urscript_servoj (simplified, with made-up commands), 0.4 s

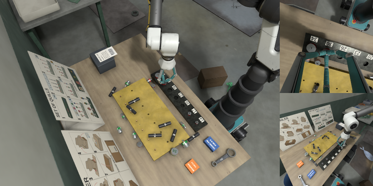R joints 92 73 -119 121 -105 67 156, 345 -299 44, 1 -1 -100, 26 97 0, 3, tips 0 -7 199, 7 4 200, -8 5 200. Torso joints 430. Base. Camera 765 130 946, -25 -43 -87, -82 57 -4
servoj([1.6087, 1.2767, -2.0754, 2.1062, -1.8412, 1.1623, 2.7198])
rq_move(250)
set_thumb([0.000, -0.007, 0.199])
set_index([0.007, 0.004, 0.200])
set_middle([-0.008, 0.005, 0.200])
set_torso([0.430])
set_base([0.000, 0.000, 0.0000])

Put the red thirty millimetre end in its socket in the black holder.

servoj([1.6044, 1.2722, -2.0755, 2.1032, -1.8437, 1.1586, 2.7229])
rq_move(251)
set_thumb([0.000, -0.008, 0.200])
set_index([0.008, 0.004, 0.200])
set_middle([-0.009, 0.005, 0.200])
set_base([0.000, 0.000, 0.0001])
